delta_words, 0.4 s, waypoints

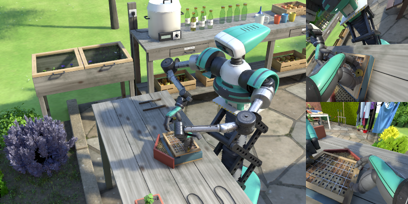R 84 1167 1605, 9 86 -50, -95 -8 -30, 52, tips 16 13 124, 24 80 125, 6 80 125, -10 40 66, -21 39 60. L 147 1163 1413, -2 100 1, -42 0 -91, 20, tips 14 -28 124, 25 -63 126, 6 -62 125, -10 -42 56, -22 -42 51. Base. Camera 1263, -2 52 86, 100 4 0

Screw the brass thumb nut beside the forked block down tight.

R down 6 near 1 tipleft 1 open 2t495498500i500500500m500500501r500501500l500500501 L near 1 tipnear 1 cw 19 tipright 1 close 15t501492498i498508498m500504499r500500500l500500500 B500500500
